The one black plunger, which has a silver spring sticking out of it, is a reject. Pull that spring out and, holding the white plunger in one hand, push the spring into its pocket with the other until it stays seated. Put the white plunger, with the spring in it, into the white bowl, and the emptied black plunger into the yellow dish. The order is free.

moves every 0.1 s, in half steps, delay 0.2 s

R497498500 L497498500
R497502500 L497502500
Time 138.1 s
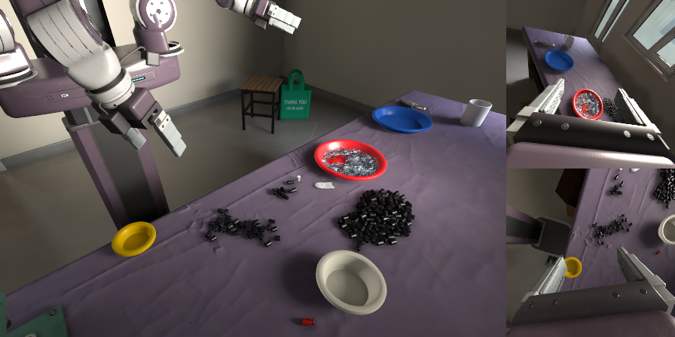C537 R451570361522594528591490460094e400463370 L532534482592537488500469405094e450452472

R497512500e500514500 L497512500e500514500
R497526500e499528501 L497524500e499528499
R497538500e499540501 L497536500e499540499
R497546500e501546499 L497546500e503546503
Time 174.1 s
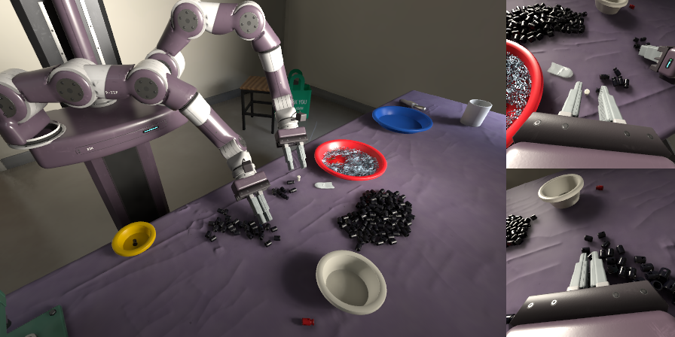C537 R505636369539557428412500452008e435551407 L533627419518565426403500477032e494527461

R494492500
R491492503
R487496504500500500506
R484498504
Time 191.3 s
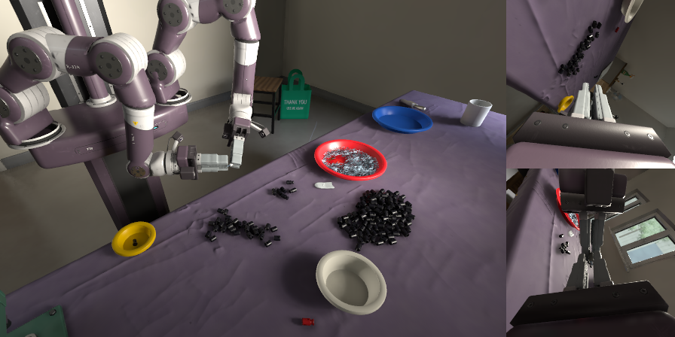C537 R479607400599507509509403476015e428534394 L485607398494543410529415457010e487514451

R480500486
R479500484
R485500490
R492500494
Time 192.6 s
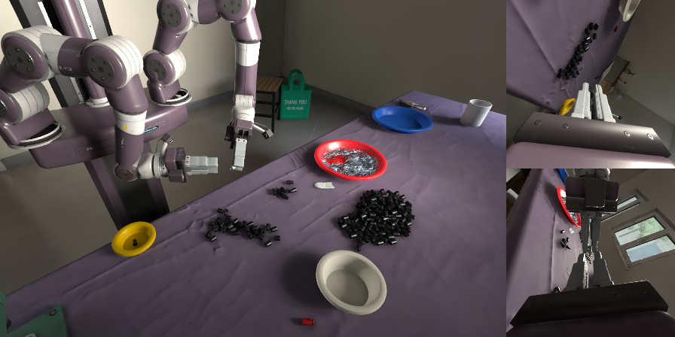C537 R469606396599508509510403476015e426534388 L488608394493545411519413455010e487514446

R455482497 L540508449504516468500e497506463
R470488498 L541506448504516468500
R484492498 L543506449504514468500
Re490502499 L541508451506514466500
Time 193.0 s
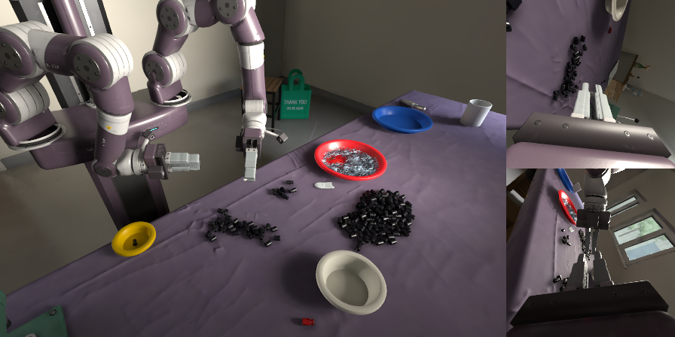C537 R458602395599508509510403476015e423533385 L497610383493550414494413450010e486515438

L541508451506516466500
R499498501 L543506449506516469500
L543506449506516469500
L543508449504516468500
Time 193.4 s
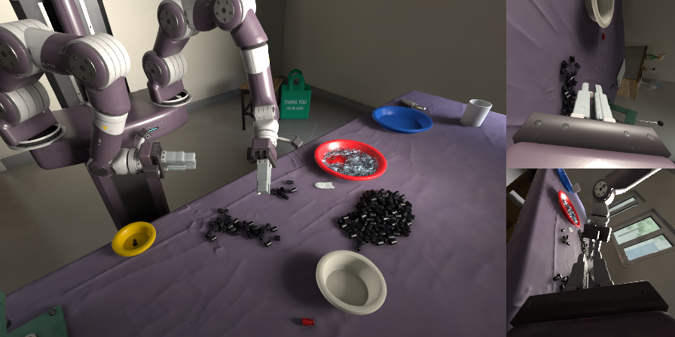C537 R457601395599507509509403476015e422533385 L506612372495555416469420449010e486518431

L540508449504516468500
L543506449506514466500
L543506449506514466500
L543506449504516468500
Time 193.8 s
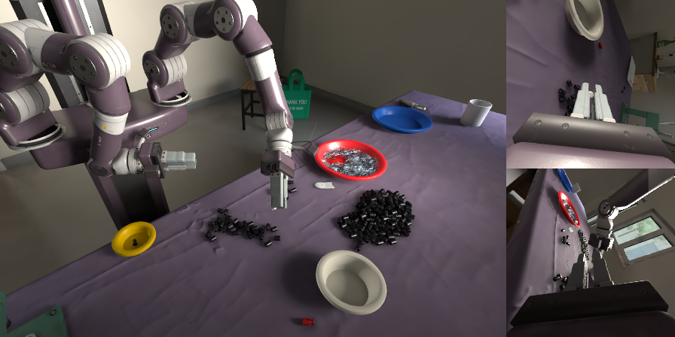C537 R457601395599507509509403476015e422533385 L514614362497558419448429452010e487521426

L543506449504516468500
L543506449506516466500
L543506449506516466500
L543504449504514468500
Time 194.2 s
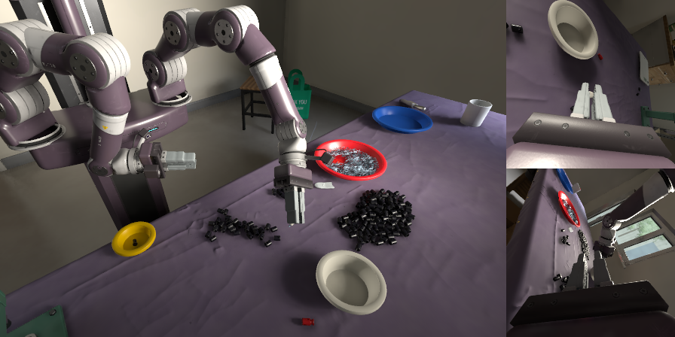C537 R457601395599507509509403476015e422533385 L524617350502562421426448458010e488528419

L544502451504514468500
L543502449504516468500
L544502448504516468500
L544504448504516468500
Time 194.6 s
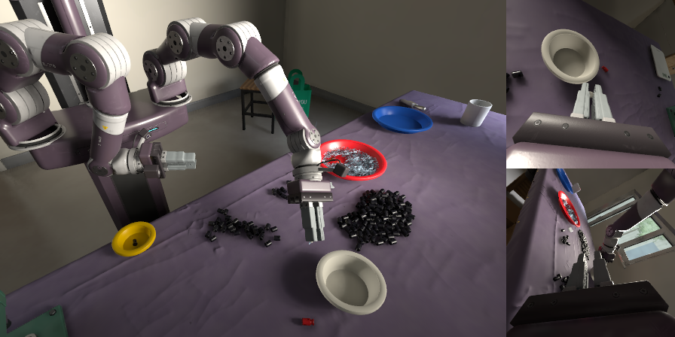C537 R457601395599507509509403476015e422533385 L533618340506564423413466464010e489534415

L543506449504514468500
L540508455504514470500
L530506465502510476500
L520502475500506483500
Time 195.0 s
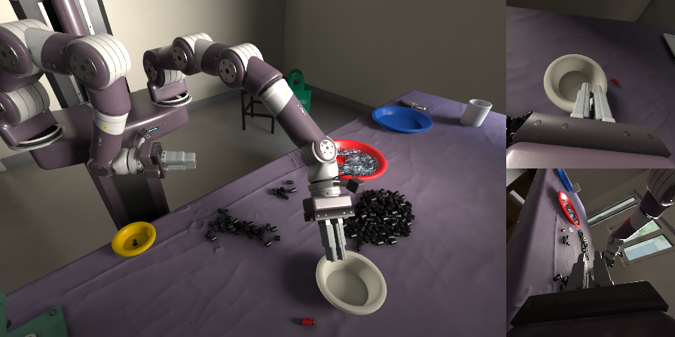C537 R457601395599507509509403476015e422533385 L542620329511565425404488475010e490545410

L510498487
L503498497500502497500
hold
R497498500499500499500
